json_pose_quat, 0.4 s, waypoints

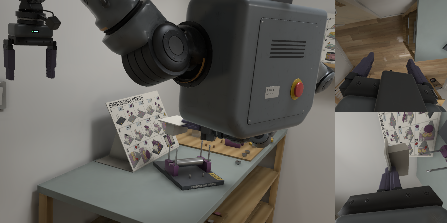R 482 -317 1080, 92 40 -1, -1 0 -100, 5. L 432 315 1300, 0 0 -100, 0 -100 0, 94. Base. Camera -513 735 1459, 70 -67 -23, -68 -73 8
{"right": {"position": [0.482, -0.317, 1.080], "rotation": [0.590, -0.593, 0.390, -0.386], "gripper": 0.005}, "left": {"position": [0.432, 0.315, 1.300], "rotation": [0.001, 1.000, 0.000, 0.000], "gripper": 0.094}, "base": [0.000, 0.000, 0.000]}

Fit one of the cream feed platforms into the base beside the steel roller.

{"right": {"position": [0.406, -0.323, 1.044], "rotation": [0.557, -0.554, 0.437, -0.439], "gripper": 0.000}, "left": {"rotation": [0.000, 1.000, 0.000, 0.000]}}
